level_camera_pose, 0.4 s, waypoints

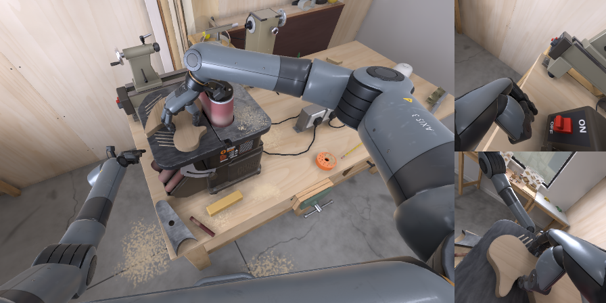R -134 470 437, 0 100 -1, -96 0 -27, 48, tips 17 14 124, 26 79 125, 6 79 125, -14 43 56. L -367 731 515, 68 43 60, 73 -45 -51, 0, tips 23 -44 81, 24 -48 124, 6 -44 75, -13 -40 67. Base. Head -7 54. Camera 1580, 0 81 58, 100 0 0
R466618359500600499404500473048t500500500i500500500m500500500r500500500 L408683379568543560573455449000t500500500i500500500m500500500r500500500 B500500500 E500500

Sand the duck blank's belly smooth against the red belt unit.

R466618360501600499402500480034t509541487i498480496m500473490 Li500501499 E501500
